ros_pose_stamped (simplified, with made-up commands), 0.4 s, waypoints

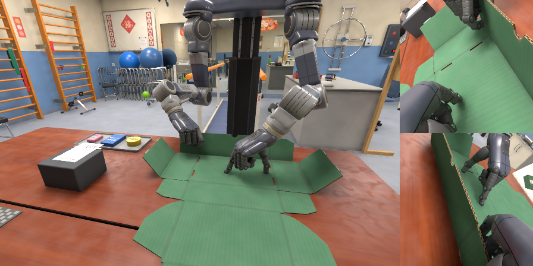R 405 -159 735, 6 9 -99, 57 81 10, 30, tips 16 16 107, 16 78 108, 6 43 75, -10 40 66, -21 39 59. L 503 41 727, 1 3 -100, -19 98 3, 70, tips 16 9 123, 15 -108 123, 6 -44 74, -10 -40 66, -22 -39 60. Base. Camera 1011 24 1052, -90 -22 -38, -24 97 -2
right_pose: {position: {x: 0.4050, y: -0.1589, z: 0.7347}, orientation: {x: 0.303, y: 0.952, z: 0.050, w: 0.015}}
right_gripper: {position: 0.0295}
right_thumb: {thumb_x: 0.0161, thumb_y: 0.0160, thumb_z: 0.1069}
right_index: {index_x: 0.0160, index_y: 0.0778, index_z: 0.1077}
right_middle: {middle_x: 0.0061, middle_y: 0.0433, middle_z: 0.0746}
right_ring: {ring_x: -0.0100, ring_y: 0.0400, ring_z: 0.0659}
right_little: {little_x: -0.0210, little_y: 0.0394, little_z: 0.0592}
left_pose: {position: {x: 0.5027, y: 0.0410, z: 0.7272}, orientation: {x: -0.094, y: 0.995, z: 0.014, w: 0.007}}
left_gripper: {position: 0.0699}
left_thumb: {thumb_x: 0.0157, thumb_y: 0.0090, thumb_z: 0.1227}
left_index: {index_x: 0.0150, index_y: -0.1080, index_z: 0.1226}
left_middle: {middle_x: 0.0063, middle_y: -0.0437, middle_z: 0.0741}
left_ring: {ring_x: -0.0097, ring_y: -0.0400, ring_z: 0.0663}
left_little: {little_x: -0.0217, little_y: -0.0391, little_z: 0.0600}
base: {forward: 0.0000, left: 0.0000, turn_left: 0.000}

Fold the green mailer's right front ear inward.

right_pose: {position: {x: 0.4126, y: -0.1583, z: 0.7361}, orientation: {x: 0.304, y: 0.951, z: 0.048, w: 0.016}}
right_gripper: {position: 0.0290}
right_thumb: {thumb_x: 0.0162, thumb_y: 0.0160, thumb_z: 0.1075}
right_index: {index_x: 0.0159, index_y: 0.0781, index_z: 0.1079}
right_middle: {middle_x: 0.0059, middle_y: 0.0436, middle_z: 0.0740}
right_ring: {ring_x: -0.0101, ring_y: 0.0400, ring_z: 0.0655}
right_little: {little_x: -0.0211, little_y: 0.0394, little_z: 0.0583}
left_pose: {position: {x: 0.4965, y: 0.0432, z: 0.7111}, orientation: {x: -0.090, y: 0.996, z: 0.024, w: -0.002}}
left_gripper: {position: 0.0659}
left_thumb: {thumb_x: 0.0185, thumb_y: 0.0079, thumb_z: 0.1226}
left_index: {index_x: 0.0182, index_y: -0.1052, index_z: 0.1236}
left_middle: {middle_x: 0.0063, middle_y: -0.0436, middle_z: 0.0733}
left_ring: {ring_x: -0.0097, ring_y: -0.0399, ring_z: 0.0663}
left_little: {little_x: -0.0215, little_y: -0.0391, little_z: 0.0601}
base: {forward: -0.0005, left: -0.0003, turn_left: 0.000}
